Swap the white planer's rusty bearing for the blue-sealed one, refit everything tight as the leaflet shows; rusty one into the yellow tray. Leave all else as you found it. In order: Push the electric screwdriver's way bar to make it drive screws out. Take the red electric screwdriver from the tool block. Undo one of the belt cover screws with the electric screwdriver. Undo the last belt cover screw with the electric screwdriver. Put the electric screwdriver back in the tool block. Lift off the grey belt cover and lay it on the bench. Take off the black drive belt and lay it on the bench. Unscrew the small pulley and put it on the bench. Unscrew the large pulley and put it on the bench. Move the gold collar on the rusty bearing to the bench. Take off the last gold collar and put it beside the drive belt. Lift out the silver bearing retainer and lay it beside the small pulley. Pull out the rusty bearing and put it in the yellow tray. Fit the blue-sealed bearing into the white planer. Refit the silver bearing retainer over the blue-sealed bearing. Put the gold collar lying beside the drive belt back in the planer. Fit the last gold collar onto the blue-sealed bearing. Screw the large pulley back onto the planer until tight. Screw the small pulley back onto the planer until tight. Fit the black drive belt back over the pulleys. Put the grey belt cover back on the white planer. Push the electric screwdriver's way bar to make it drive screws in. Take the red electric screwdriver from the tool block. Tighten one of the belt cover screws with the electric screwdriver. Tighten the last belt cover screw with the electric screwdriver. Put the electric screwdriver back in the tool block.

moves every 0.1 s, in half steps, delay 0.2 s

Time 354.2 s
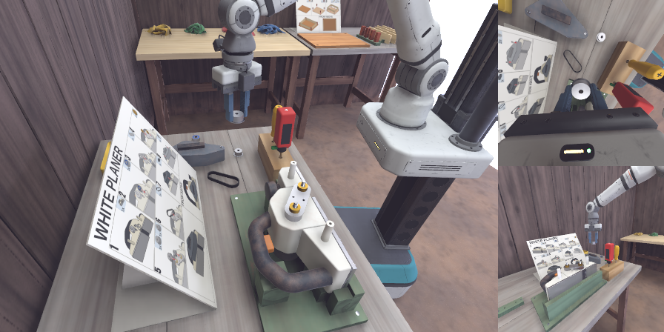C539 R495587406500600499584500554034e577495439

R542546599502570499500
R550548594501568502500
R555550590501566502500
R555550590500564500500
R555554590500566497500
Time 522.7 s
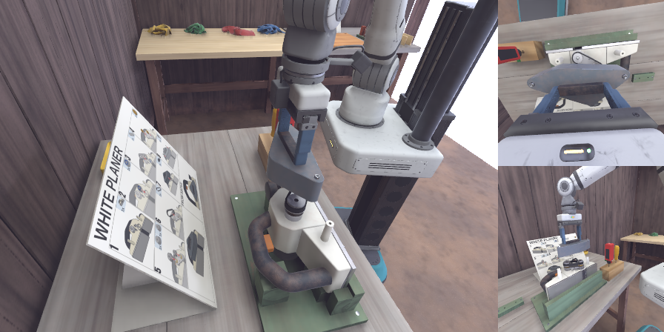C539 R526573346500600501524501403084e574484419

R503510492
hold
R500500500
hold
hold
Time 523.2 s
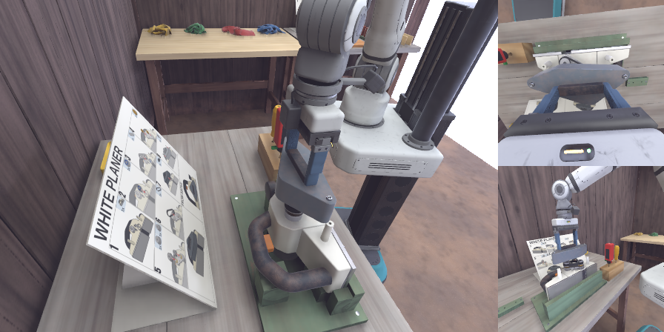C539 R528577342500600500525500403084e574485417

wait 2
R515504505
R529514509500500497500
R529528509
R517538504
R507546502
R501544502
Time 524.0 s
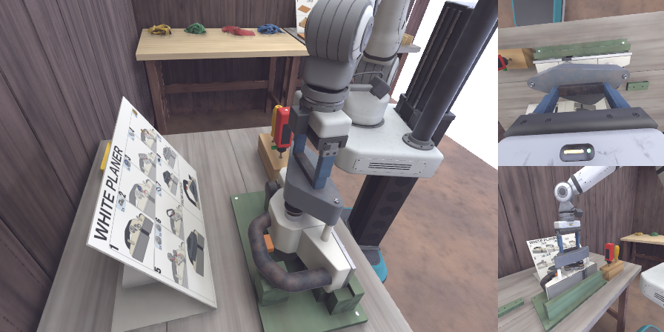C539 R533583343501600500525500403084e575485417

R500536500
R498524501
R498514501
hold
R499502498
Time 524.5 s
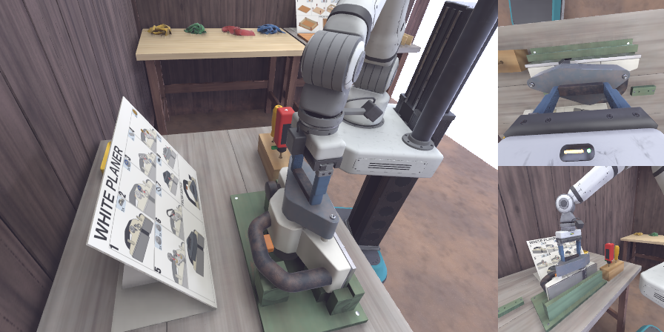C539 R533590344501600500525500403084e574486414

R500500497
hold
R504500499
hold
R504500502
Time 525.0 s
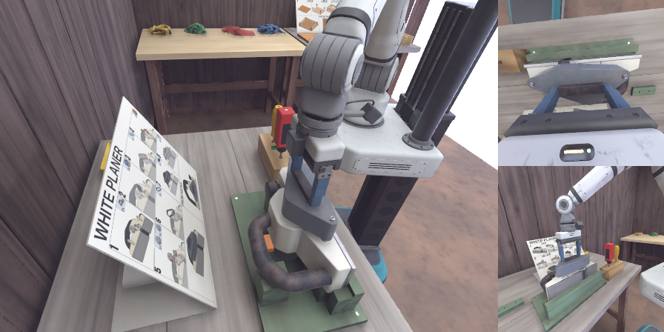C539 R533590343501600500525500403084e574487414

R501500502500500500500
R500500503
hold
R497500503
hold
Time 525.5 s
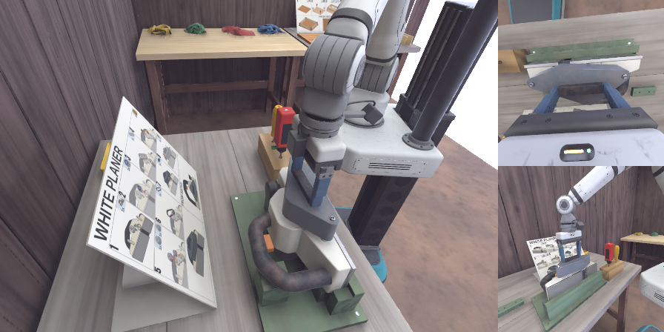C539 R533590344500600500526500403084e574486414

R497500500
R499500498
R500500497
R503500497
R504500499
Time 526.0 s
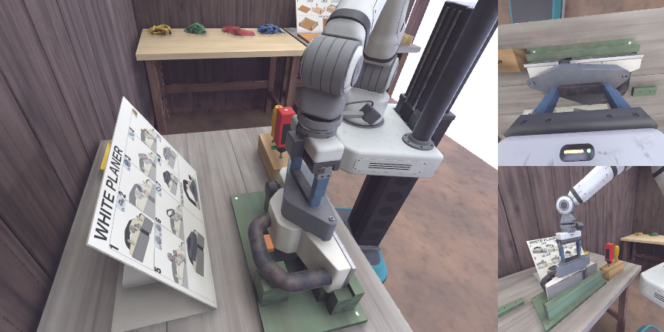C539 R533591343501600501526500403084e574487414

hold
R501500502
R503500503
R500500503
R500502503
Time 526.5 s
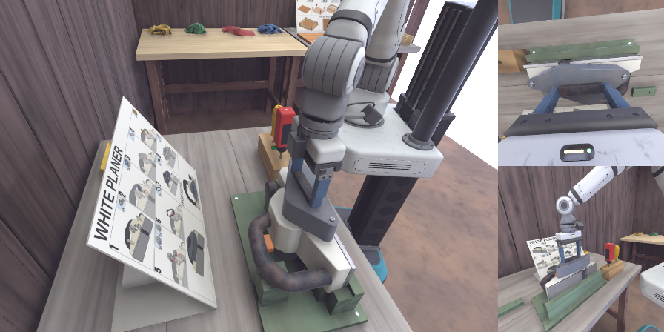C539 R533591343500600500526500403084e574487414

R498502501
hold
hold
R500498500
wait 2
R500502500
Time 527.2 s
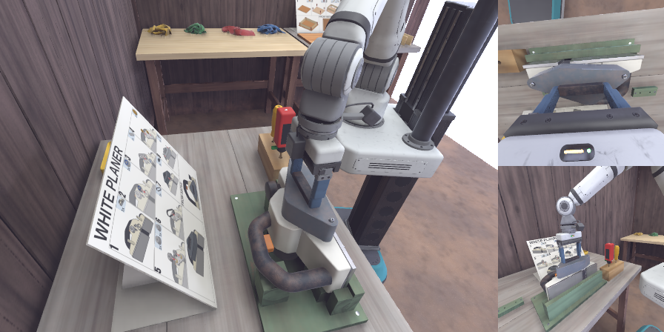C539 R533591344501600500526500403084e574487414

R500504500
R500506500
R500506500
hold
hold
R500502500498500501511
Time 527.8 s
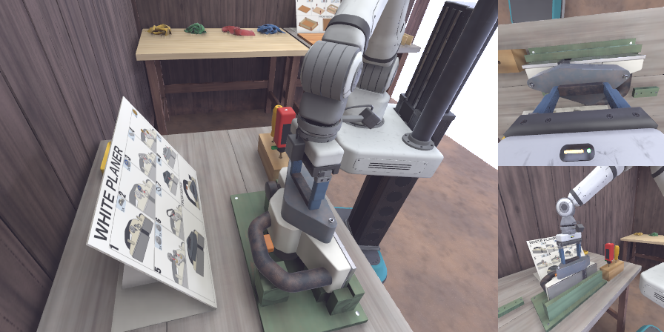C539 R533592344501600501526500403084e573487413

R500500500
hold
hold
hold
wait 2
R500478503499494498515
